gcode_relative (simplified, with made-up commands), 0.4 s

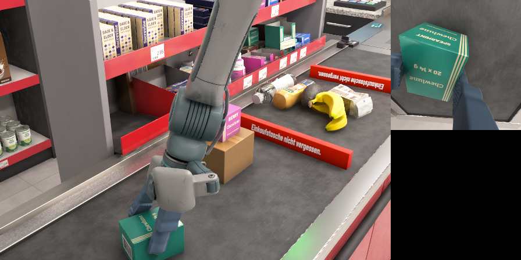R 596 82 44, 12 31 -94, -94 35 0, 77. Camera 169 485 580, 56 -68 -47, -77 -63 -1

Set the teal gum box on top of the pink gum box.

G91 G1 X7.6 Y-16.0 Z54.9 A0.2 B0.2 C-4.8 S71.8
